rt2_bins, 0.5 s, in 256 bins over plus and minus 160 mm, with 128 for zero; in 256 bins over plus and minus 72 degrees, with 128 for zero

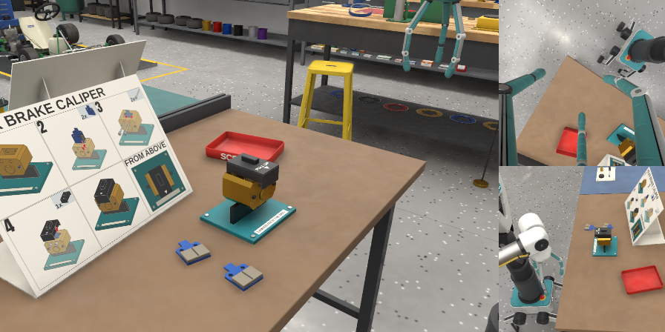R 327 -388 286, 0 0 -100, 0 100 0, 111, tips 0 -81 200, 46 26 207, -46 26 207. Base. Camera 120 735 527, 48 -76 -44, -84 -54 2

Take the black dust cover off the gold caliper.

0 128 128 128 128 128 128 132 128 134 128 120 123 125 136 123 125 128 128 128
